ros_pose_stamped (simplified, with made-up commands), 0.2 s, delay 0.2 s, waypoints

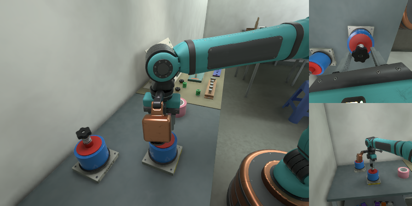R 639 417 176, 0 0 -100, -92 -40 0, 58. Camera 448 736 527, 47 -68 -56, -84 -54 -5
pose: {position: {x: 0.6391, y: 0.4166, z: 0.1762}, orientation: {x: -0.835, y: 0.550, z: -0.001, w: 0.000}}
gripper: {position: 0.0585}

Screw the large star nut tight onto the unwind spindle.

pose: {position: {x: 0.6390, y: 0.4168, z: 0.1764}, orientation: {x: -0.996, y: 0.094, z: -0.001, w: 0.001}}
